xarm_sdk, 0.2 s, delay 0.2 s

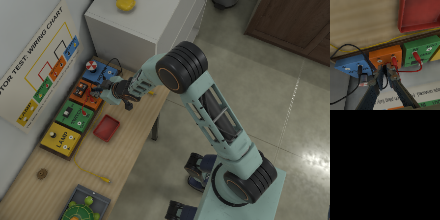R 646 -147 75, 68 -2 -73, 0 100 -2, 12. Base. Camera 237 204 1140, 10 -35 -93, -91 -40 5
arm.set_servo_cartesian([645.8, -147.3, 74.7, -178.2, 43.1, -179.0])
arm.set_gripper_position(73)
base.move(0.0, 0.0, 0.0)

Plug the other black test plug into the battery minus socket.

arm.set_servo_cartesian([646.7, -151.0, 77.8, -178.2, 43.2, -178.9])
arm.set_gripper_position(41)
base.move(0.0, 0.2, 0.0)
